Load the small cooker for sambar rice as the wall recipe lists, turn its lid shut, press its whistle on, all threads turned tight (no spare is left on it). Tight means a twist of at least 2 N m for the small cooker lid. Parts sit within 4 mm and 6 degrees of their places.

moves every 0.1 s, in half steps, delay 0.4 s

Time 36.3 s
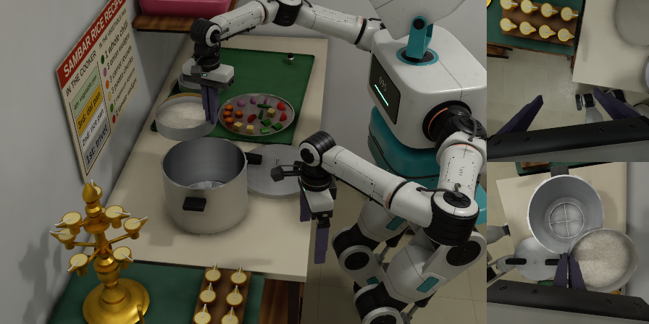C538 R475738598500600500408501539004e525680654 L535759505500600500484500599128e590694454

R530524431499492503500
R516520459
R504508486
hold
R498496501501500504500
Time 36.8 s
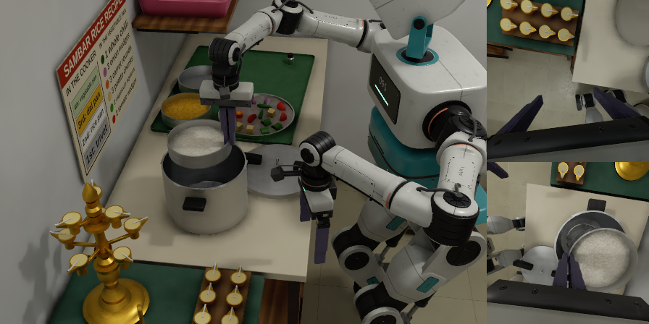C538 R487741576501600500401501515004e525680641 L535759505500600500484500599128e590694454

hold
R500496500
R501496502499500504500
hold
hold
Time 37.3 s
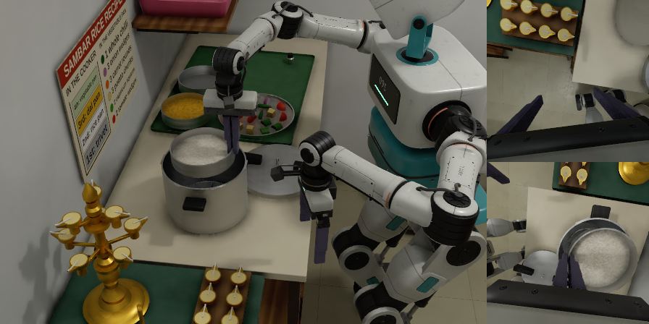C538 R488743572501600500401501515004e525682637 L535759505500600500485500599128e590694454

R501522502502500506500
R501550504
R501566504501500504500
R500568500e492526502
R500572500e494526500
